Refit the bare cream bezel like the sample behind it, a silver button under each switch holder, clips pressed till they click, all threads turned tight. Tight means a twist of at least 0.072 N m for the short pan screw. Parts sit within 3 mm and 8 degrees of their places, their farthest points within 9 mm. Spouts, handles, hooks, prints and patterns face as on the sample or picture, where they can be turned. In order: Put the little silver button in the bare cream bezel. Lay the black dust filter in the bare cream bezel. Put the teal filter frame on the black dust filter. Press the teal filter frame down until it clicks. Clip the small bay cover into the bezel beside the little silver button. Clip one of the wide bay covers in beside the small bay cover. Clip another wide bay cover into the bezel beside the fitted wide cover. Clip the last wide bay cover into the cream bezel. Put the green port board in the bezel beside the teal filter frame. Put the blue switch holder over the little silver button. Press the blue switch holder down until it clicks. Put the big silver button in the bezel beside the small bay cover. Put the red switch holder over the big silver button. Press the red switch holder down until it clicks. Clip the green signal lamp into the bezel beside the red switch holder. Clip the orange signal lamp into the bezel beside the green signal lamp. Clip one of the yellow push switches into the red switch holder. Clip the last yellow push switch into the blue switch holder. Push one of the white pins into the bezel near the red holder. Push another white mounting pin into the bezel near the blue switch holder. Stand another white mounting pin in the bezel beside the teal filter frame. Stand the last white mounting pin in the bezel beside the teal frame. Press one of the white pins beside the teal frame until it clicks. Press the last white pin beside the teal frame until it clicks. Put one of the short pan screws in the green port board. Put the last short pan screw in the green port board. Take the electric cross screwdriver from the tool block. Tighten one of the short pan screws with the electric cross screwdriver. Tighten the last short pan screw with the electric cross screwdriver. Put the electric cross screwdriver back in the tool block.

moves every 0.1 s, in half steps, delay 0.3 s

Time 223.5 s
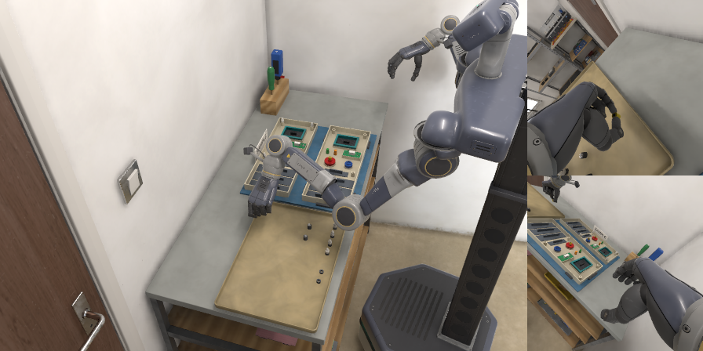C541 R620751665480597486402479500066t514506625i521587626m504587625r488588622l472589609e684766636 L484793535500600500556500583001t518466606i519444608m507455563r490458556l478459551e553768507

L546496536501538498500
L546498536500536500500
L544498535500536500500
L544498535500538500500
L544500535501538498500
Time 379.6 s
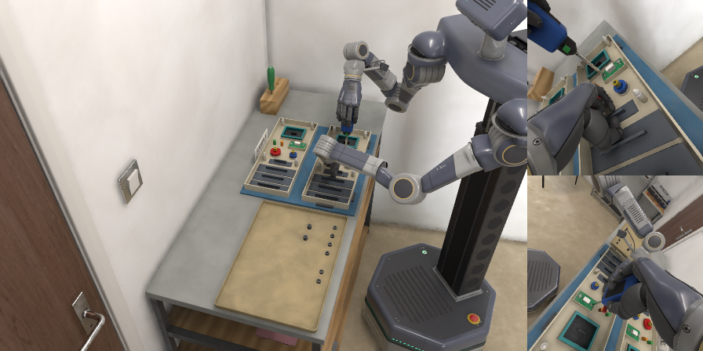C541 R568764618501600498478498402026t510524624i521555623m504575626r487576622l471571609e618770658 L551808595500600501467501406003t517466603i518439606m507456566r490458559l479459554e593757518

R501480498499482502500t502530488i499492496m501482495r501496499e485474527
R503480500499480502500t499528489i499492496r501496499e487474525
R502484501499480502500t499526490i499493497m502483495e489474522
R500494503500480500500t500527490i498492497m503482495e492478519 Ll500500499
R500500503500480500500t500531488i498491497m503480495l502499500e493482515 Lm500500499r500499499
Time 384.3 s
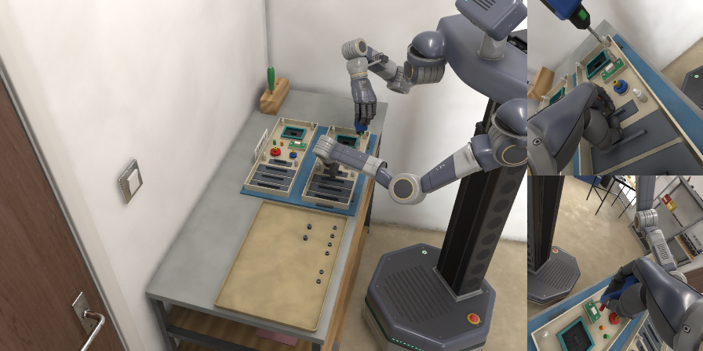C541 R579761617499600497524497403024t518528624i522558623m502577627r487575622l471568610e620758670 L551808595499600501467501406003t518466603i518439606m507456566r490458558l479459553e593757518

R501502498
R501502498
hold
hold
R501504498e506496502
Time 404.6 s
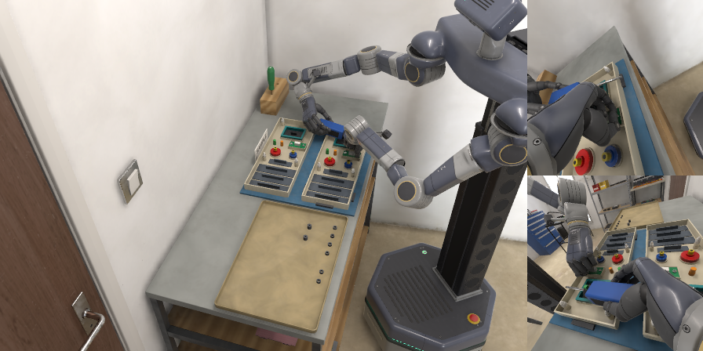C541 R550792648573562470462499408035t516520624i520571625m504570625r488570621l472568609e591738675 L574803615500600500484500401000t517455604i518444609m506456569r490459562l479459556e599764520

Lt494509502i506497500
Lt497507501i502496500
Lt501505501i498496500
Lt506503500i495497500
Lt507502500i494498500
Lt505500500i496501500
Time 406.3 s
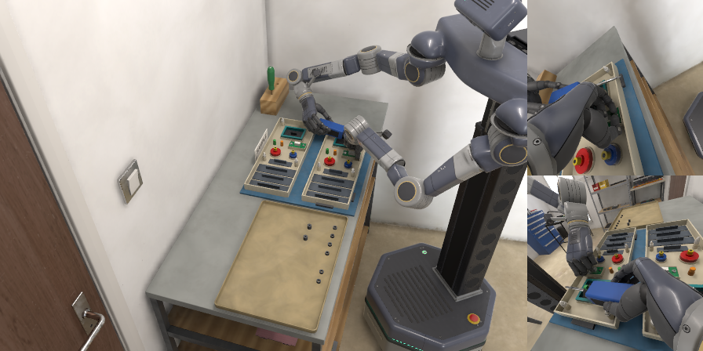C541 R550792648572562470462499408035t516520624i520571625m504570625r488570621l472568609e591738675 L574803615500600500484500401000t516461607i519442609m506456569r490459562l479459556e599764520

hold
Lt503492495i503508495
Lt500499498i504502498
Rt502555471 Lt497504499i505497499
hold
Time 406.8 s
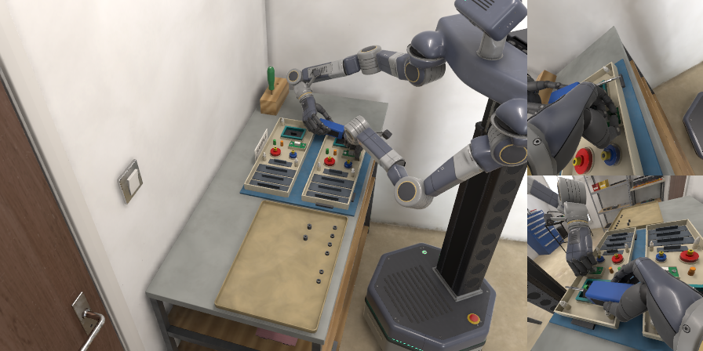C541 R550792648572562470462499408035t515520624i520571625m504570625r488570621l472568609e591738675 L574803614500600500484500401000t514461607i518442609m506456569r490459562l479459556e599764520

Lt499504500i500496500
Lt503502500i497498500
Lt505502500i496499500
Lt499500500i501500500
Lt499501500i501500500m500500502r500500501l500501501
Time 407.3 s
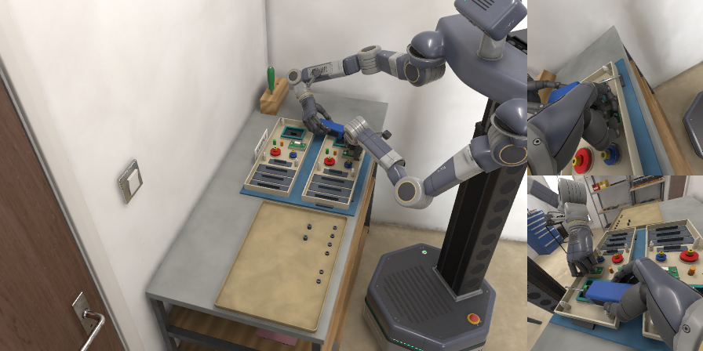C541 R550792648572562470462499408035t515520624i520571625m504570625r488570621l472568609e591738675 L574804614500600500484500401002t512464606i523440608m506456569r490459562l479459556e599764520

Lt501502501i498500500m500501504r500500502l500500502
Lt504502501m500501504r500500502l500500502
Lt503496500i498505499r500501503l500501503
Lt501495500i499505500
Li500505500r500500501
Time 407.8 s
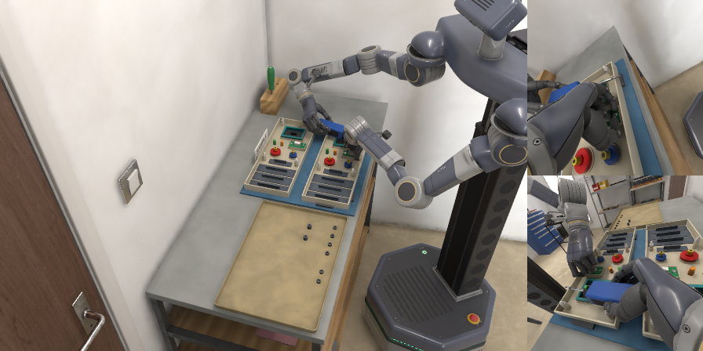C541 R550792648572562470462499408035t515520624i520571625m504570625r488570621l472568609e591738675 L574804614500600500484500401004t515466606i521439608m506456571r490459563l479459557e599764520

Li499500500
Li500499499
Lt500499500
Lt500497500
Lt500496500
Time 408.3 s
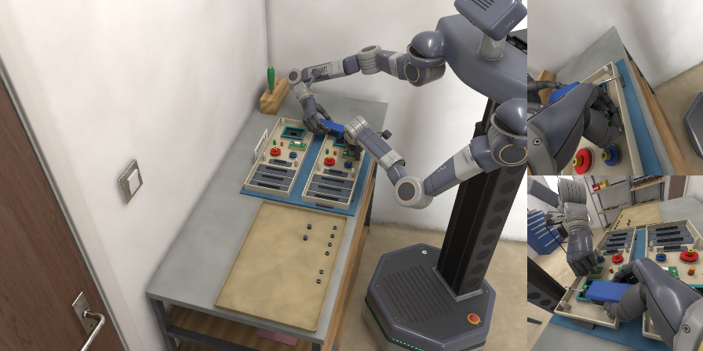C541 R550792648572562470462499408035t515520624i520571625m504570625r488570621l472568609e591738675 L574804614500600500484500401000t517462607i518442608m507457574r490460566l478460560e599764520

Lt500499500
Lt501492494i501509495m500500499r500500499l501500499
Lt503481486i504519488m500500497r500500497l501500497
Lt505473476i506526479
Lm500500497r500500497l501500497
Lt506471475i507527478m500500497r500500497l500500498
Lt505472475m500500497l500500498
Lm500500497r500500497l500500498
hold
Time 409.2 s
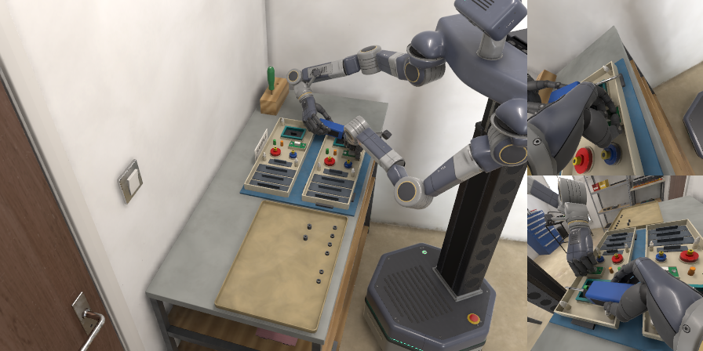C541 R550792648572562470462499408035t515520624i520571625m504570625r488570621l472568609e591738675 L574804614500600500484500401000t518460607i519441608m507457571r490460563l479460557e599764520

Lm500500497r500499497l500499498
hold
Rt504554472 Lm500500497r500499498l500499498
hold
hold
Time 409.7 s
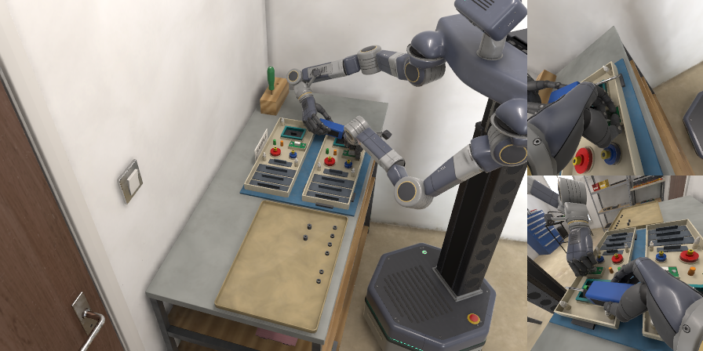C541 R550792648572562470462499408035t514520624i520571625m504570625r488570621l472568609e591738675 L574804614500600500484500401000t517460607i518441608m507456566r490459558l479460553e599764520

Lm500499499r500499499l500499499
hold
hold
Lm500499500r499499499
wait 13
L503500500500504500500
L503500500500506500500
L503500500500508500500
L503500500500508500500
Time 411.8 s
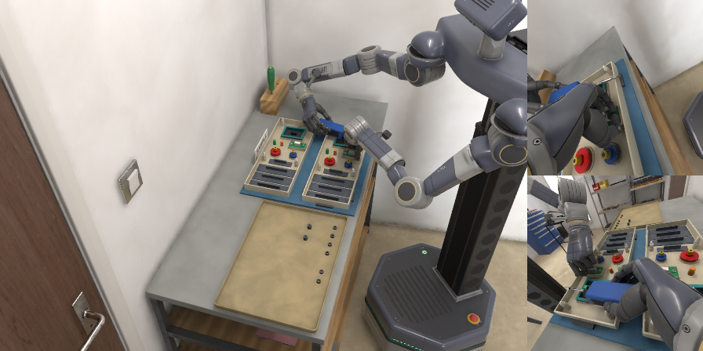C541 R550792648572562470462499408035t515520624i520571625m504570625r488570621l472568609e591738675 L574804614500600500484500401000t517460607i518441608m507455563r490458556l478458551e599764520

L503500500500508500500
L503500500500508500500
L503500500500508500500
L503500500500508500500
L503500500500508500500
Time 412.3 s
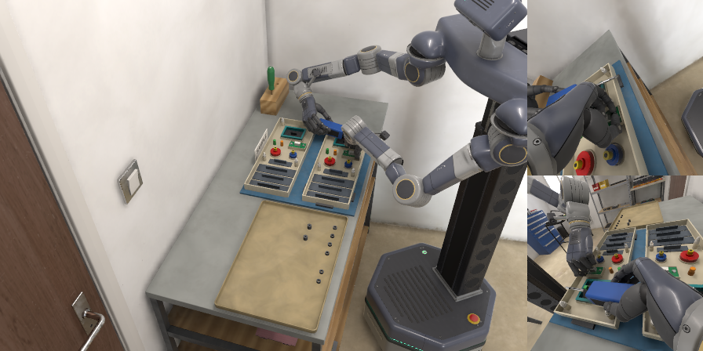C541 R550792648572562470462499408035t515520624i520571625m504570625r488570621l472568609e591738675 L574804614500600500477500403000t518460607i518441608m507455563r490458556l478458551e598763521

L504500498500508500500
L504500498500506500500
L503500500500508500500
L503500500500508500500
L503500500502508501500
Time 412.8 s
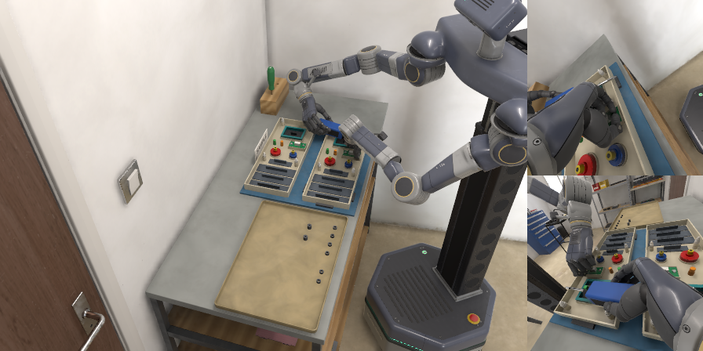C541 R550792648573562470462499407035t515520624i520571625m504570625r488570621l472568609e591738675 L574804615500600500470500405000t518460607i518441608m507455563r490458556l478458551e598761523

L504500498500508500500
L504500498500508500500
L504500498500508500500
L504500498500506500500
L504500498500506500500
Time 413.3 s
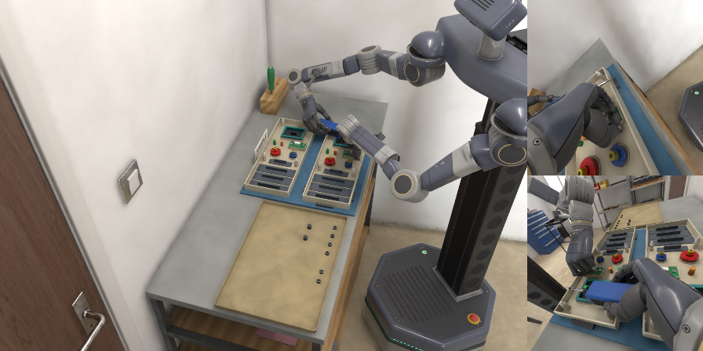C541 R550792648573562470462499407035t515520624i520571625m504570625r488570621l472568609e591738675 L574804615500600500463500407000t519460607i518441608m507455563r490458556l478458551e597760524

hold
hold
L504500498499504502500
hold
L504500498500504500500
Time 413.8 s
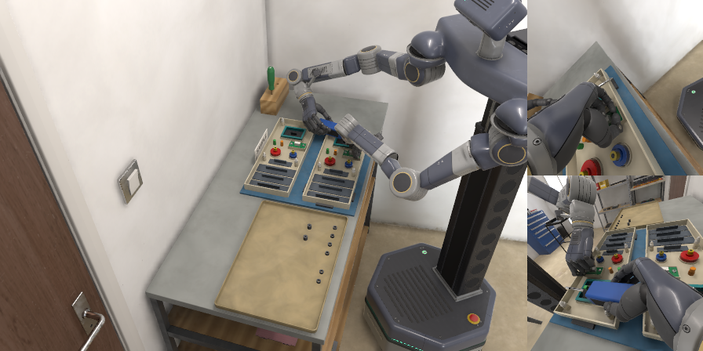C541 R550792648573562470462499408035t515520624i520571625m504570625r488570621l472568609e591738675 L574804615501600500459500409000t519460607i518441608m507455563r490458556l478458551e596759525

hold
L504500498500502500500
Rt503555472r500495499l500495499 L504500498500502500500
L503500500500504500500
hold
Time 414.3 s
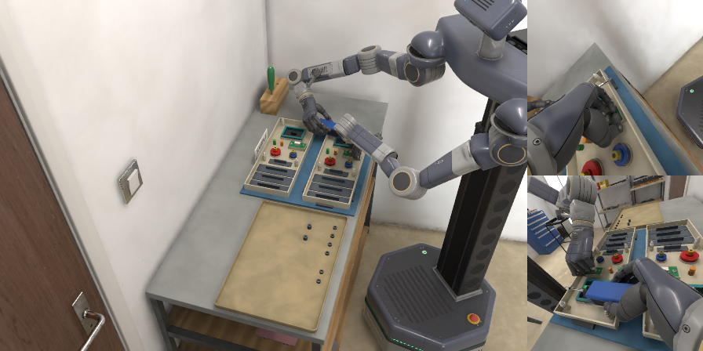C541 R550792648572562470462499408035t515520624i520571625m504570625r488570621l472568609e591738675 L574804615500600500456500410000t519460607i518441608m507455563r490458556l478458551e596759526

L503500500502502501500
L504500498502502501500
L504500498500504500500
hold
L504500498500504500500
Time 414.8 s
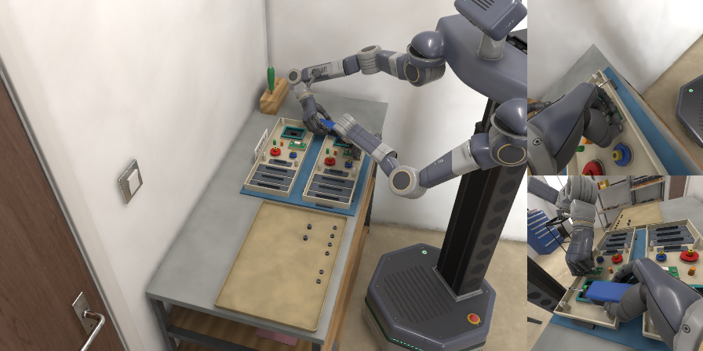C541 R550792648572562470462499408035t515520624i520571625m504570625r487570621l471568609e591738675 L574804615500600500454500411000t520460607i518441608m507455563r490458556l478458551e596758526

hold
Lt502473475i507528476r500499500
L504500498500504500500
hold
hold
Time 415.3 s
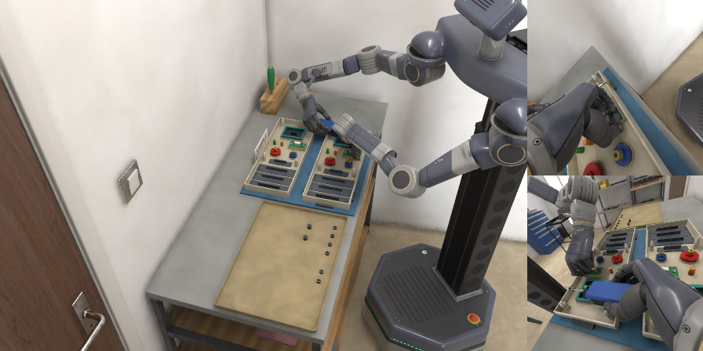C541 R550792648573562470462499408035t515520624i520571625m504570625r487570621l471568609e591738675 L574804615500600500452500412000t520460607i518441608m507455563r490458556l478458551e596758527

L503498500500500500500
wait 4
Lt500483488i504518489
Lt500498499i500502499
Lt500501500i500499500
L503500497t500503500i500497500
Lt500504500i499495500
Lt500509500i499493500m500501502r500501502l500501501
Lt499511499i499492499m500501506r500503503l501502503
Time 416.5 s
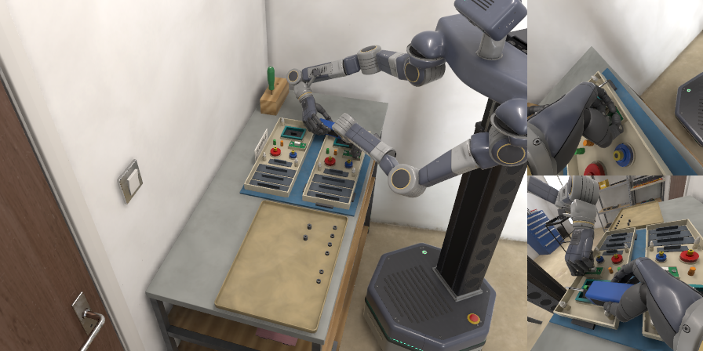C541 R550792648572562470462499408035t515520624i520571625m504570625r487570621l471568609e591738675 L574803615500600500451500413000t519461607i518441608m507455563r490457556l478458551e596758527

R504498498 Lt498509499i499496499m500502507r500503505l501502506
Li500499500m500501507r500501506l500501504
Lm500500505l500500502
Lm500500504r500500502l500500502
Lr500500502
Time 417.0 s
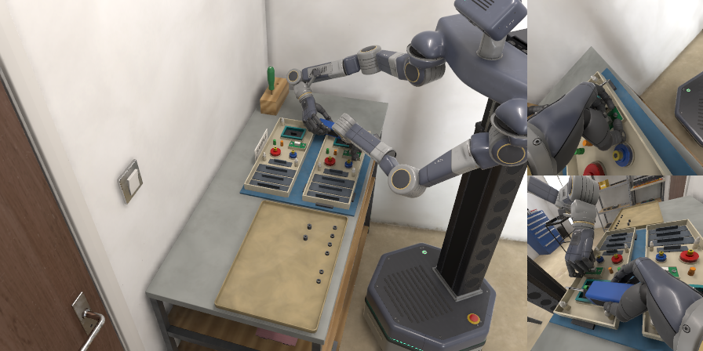C541 R550792648572562470462499408035t515520624i520571625m504570625r487570621l471568609e591738675 L574804615500600500451500413013t519472606i517432607m507456568r490460559l478460554e596758527

Lr500500502
Lr500500502l501500501
Ll501500501
Lr500500501
Ll500501501
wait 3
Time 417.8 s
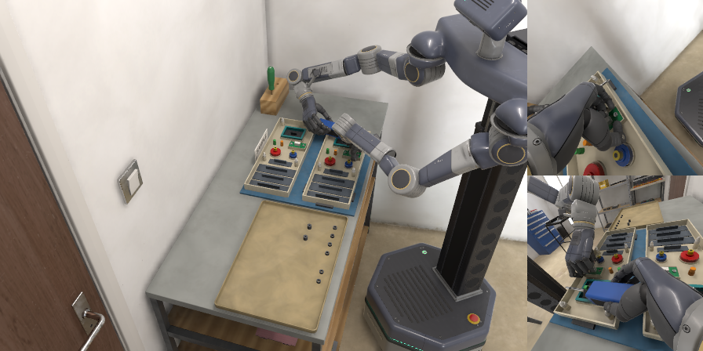C541 R550792648572562470462499408035t515520624i520571625m504570625r487570621l471568609e592738675 L574804615500600500451500413014t518474606i517433608m507457574r490460566l478461560e596758527

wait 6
L503498500500492500500
L501498498500486500500
L503500497500484500500
L504498498500486500500
L501498498500486500500
L501500498500484500500
L501500498502484501500
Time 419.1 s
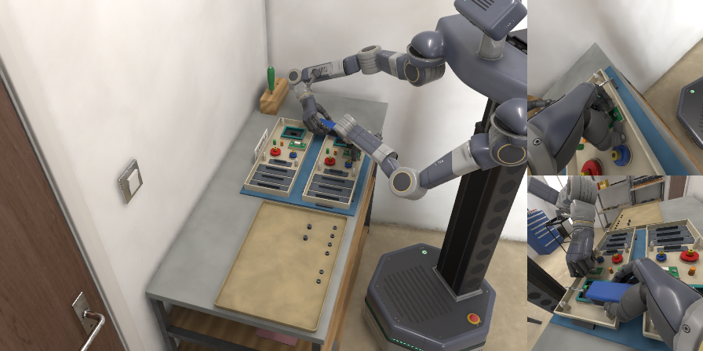C541 R550792648572562470462499408035t515520624i520571625m504570625r487570621l471568609e592738675 L574804615501600500458501409014t518474606i517433608m507457574r490460566l478461560e597759525

L504498498502484501500
L504498498500484500500
L501498498499486502500
L501498498499486502500
L503500497500486500500
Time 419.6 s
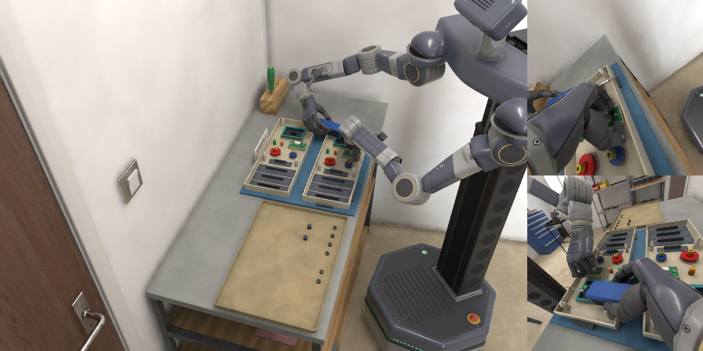C541 R550792648572562470462499408035t515520624i520571625m504570625r487570621l471568609e592738675 L574804615500600501472501404014t518474606i517433608m507457574r490460566l478461560e598762522

hold
L503498500500496500500
hold
hold
R501486498 L501478498
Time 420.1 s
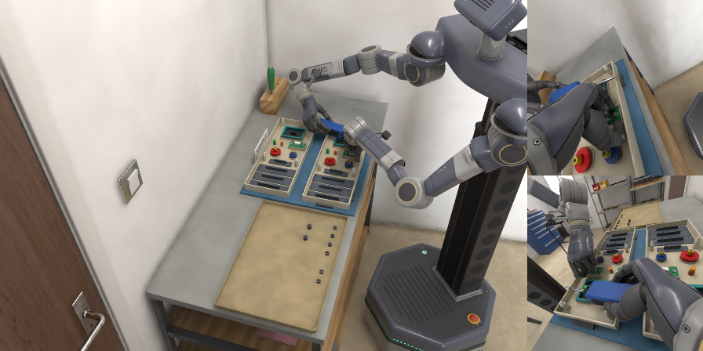C541 R550792648572562470462499408035t515520624i520571625m504570625r487570621l471568609e592738675 L574804614500600500484500401014t518474606i517433608m507457574r490460566l478461560e600764520

R501472498 L501456496
R503460500i501471489m500485495r501494499 L499438486500494500500
R504452498 L496430471500486500500
R504448498 L487440447500478500500e494496461
R503450497i498473491 L480456428500470500500
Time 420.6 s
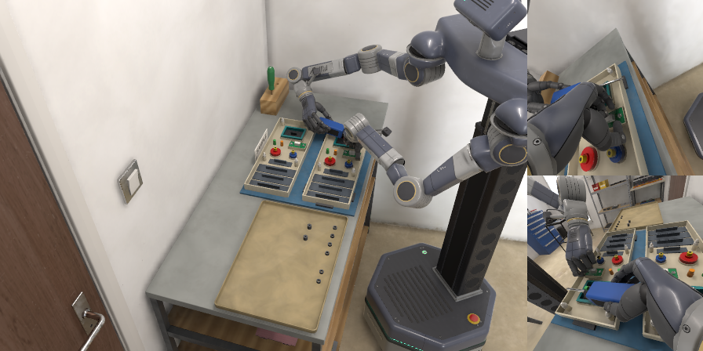C541 R550790648572562470462500408035t514520624i519571625m504570625r487570621l471568609e592737676 L573799614500600500484500401014t518474606i517433608m507457574r490460566l478461560e599763520

R503454497 L476466420500468500500
R501458498e498482506 L476466420500468500500t499504500i499496500
R503474500e496484505 L476466420498468499500t498512502i498488501
R503490500 L478466421497468500500
L478468421499468502500
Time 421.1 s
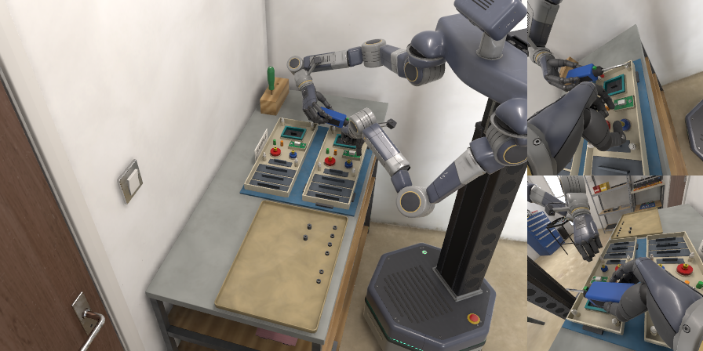C541 R550777648572562470462500408035t514520624i524570626m503570625r488570621l472568609e595732679 L569785600500600501507501400014t518474606i517433608m507457574r490460566l478461560e599764509

L479468425500470500500
L484474439498476499500
Ri497473490r500493498l502495499 L488480456498484499500
L494490476499492502500
hold
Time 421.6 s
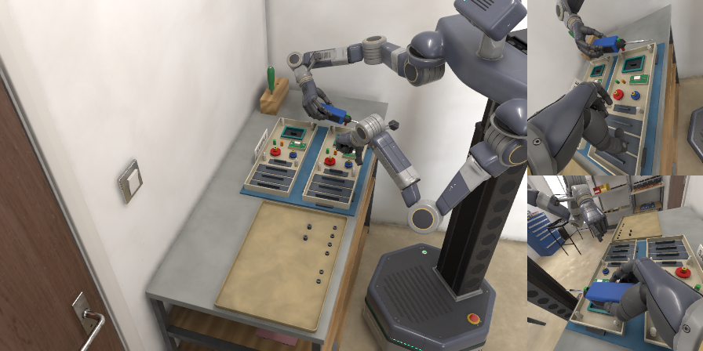C541 R550774648572562470462500408035t514520624i524570626m503570625r488570621l471568609e595730680 L562776579500600501536501407032t516485608i516421609m507457574r490460566l478461560e604767499

hold
hold
R508484506509508502500 L504498498
R511472515517516504500
R513462522522520508500
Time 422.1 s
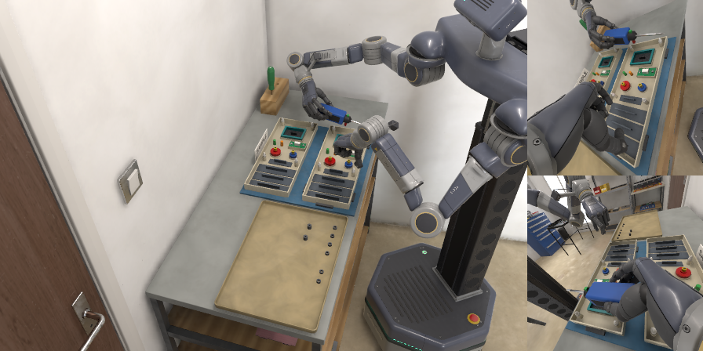C541 R550775648572562470462500408035t514520624i523570626m503570625r487570621l471568609e595730679 L560774573500600500543500410032t516486608i516421609m507457574r490460566l478461560e604767496

R513460524522522508500
R512458529523522507500
R511456530523522507500t505555472i497472489l503495499e545450515
R510454532525522508500e545448512
R510454535525522508500 Le497496497
